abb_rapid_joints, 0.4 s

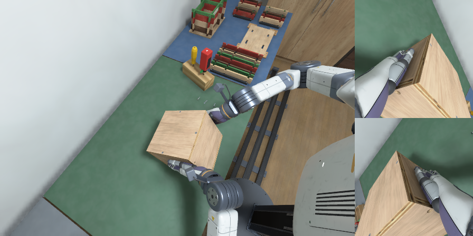R joints 23 49 -47 130 37 -57 136, 457 -66 168, 18 92 -36, 63 -39 -68, 29, tips 53 105 74, 26 143 97, 3 154 98, -18 145 97, -40 123 85. L joints 17 26 -50 132 6 -80 152, 449 1 170, 45 -82 -35, -49 -55 68, 30, tips 55 -104 75, 26 -143 97, 3 -154 102, -19 -145 97, -40 -123 85. Torso joints 799. Base. Camera 376 175 773, 26 -40 -88, -87 -49 -3
T_ROB_R: MoveAbsJ [23.1,49.2,-47.3,129.5,36.6,-56.8,136.2], vmax, fine, tool0;
T_ROB_R: g_MoveTo 29.3;
T_ROB_R: Set_thumb [53.2,104.6,74.4];
T_ROB_R: Set_index [25.9,143.4,97.3];
T_ROB_R: Set_middle [3.4,154.5,98.1];
T_ROB_R: Set_ring [-17.9,145.2,97.3];
T_ROB_R: Set_little [-40.2,123.1,85.3];
T_ROB_L: MoveAbsJ [16.6,26.5,-50.2,132.2,5.7,-80.1,152.0], vmax, fine, tool0;
T_ROB_L: g_MoveTo 29.6;
T_ROB_L: Set_thumb [55.2,-103.9,74.6];
T_ROB_L: Set_index [26.1,-143.3,96.9];
T_ROB_L: Set_middle [3.0,-153.7,102.0];
T_ROB_L: Set_ring [-18.5,-144.9,97.2];
T_ROB_L: Set_little [-40.3,-122.9,85.0];
Set_torso [798.8];
Set_base [0.0,0.0,0.0];

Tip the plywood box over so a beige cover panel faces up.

T_ROB_R: MoveAbsJ [3.9,41.2,-46.6,130.6,-3.5,-45.0,142.4], vmax, fine, tool0;
T_ROB_R: g_MoveTo 28.7;
T_ROB_R: Set_thumb [55.5,103.7,75.4];
T_ROB_R: Set_index [26.9,143.4,96.3];
T_ROB_R: Set_middle [4.3,153.8,101.1];
T_ROB_R: Set_ring [-17.7,143.2,98.1];
T_ROB_R: Set_little [-39.5,122.5,86.0];
T_ROB_L: MoveAbsJ [4.7,33.0,-52.8,130.7,-17.4,-56.3,150.6], vmax, fine, tool0;
T_ROB_L: g_MoveTo 31.6;
T_ROB_L: Set_thumb [57.4,-102.4,75.3];
T_ROB_L: Set_index [27.0,-142.7,98.1];
T_ROB_L: Set_middle [5.0,-155.5,98.7];
T_ROB_L: Set_ring [-17.1,-143.0,99.2];
T_ROB_L: Set_little [-38.7,-119.9,88.4];
Set_base [0.0,-0.1,0.0];
